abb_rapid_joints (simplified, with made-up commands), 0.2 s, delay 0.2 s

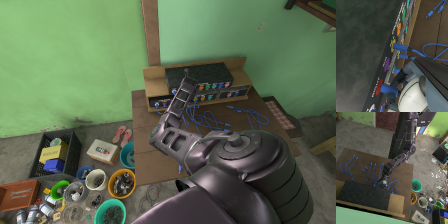R joints 39 -1 69 79 -27 -67 75, 490 -475 134, 74 10 -67, -43 -69 -58, 0, tips 12 30 90, 15 48 92, 5 38 52, -9 36 47, -18 35 43. Torso joints 892. Base. Head -41 54. Camera 104 -50 744, 45 -38 -81, -65 -76 0
MoveAbsJ [39.4,-1.0,68.9,78.7,-26.6,-67.0,75.4], v10, fine, tool0;
g_MoveTo 0.1;
Set_thumb [12.3,30.3,89.6];
Set_index [15.3,48.3,91.7];
Set_middle [5.0,37.7,52.3];
Set_ring [-8.5,36.0,47.1];
Set_little [-18.0,34.9,42.6];
Set_torso [892.2];
Set_base [0.0,0.0,0.0];
Set_head [-40.7,53.9];

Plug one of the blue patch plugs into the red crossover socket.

MoveAbsJ [40.3,0.3,68.7,76.1,-26.9,-65.8,76.2], v60, fine, tool0;
g_MoveTo 0.0;
Set_thumb [18.8,52.6,74.5];
Set_index [20.5,26.4,74.1];
Set_middle [5.0,37.2,53.1];
Set_ring [-8.5,35.9,46.2];
Set_little [-17.5,34.1,43.2];
Set_base [-0.2,0.1,0.0];
Set_head [-40.7,53.8];
